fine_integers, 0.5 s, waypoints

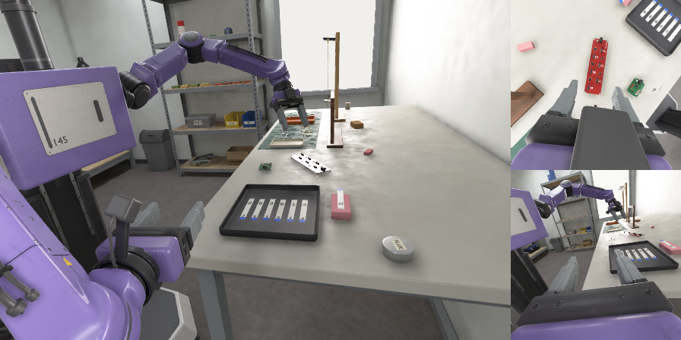R 535 -169 119, -26 97 0, 97 26 0, 66. L 571 438 117, 40 -45 -80, -75 -66 -1, 66. Camera 816 -465 330, -39 85 -37, 92 38 -9
53520,-16933,11854,-10128,-13170,-10139,6623,57094,43839,11708,25124,-11407,8444,6574

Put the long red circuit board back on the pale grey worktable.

53538,-16928,11841,-10136,-13171,-10139,6623,56842,44067,13195,25107,-11429,8380,6574
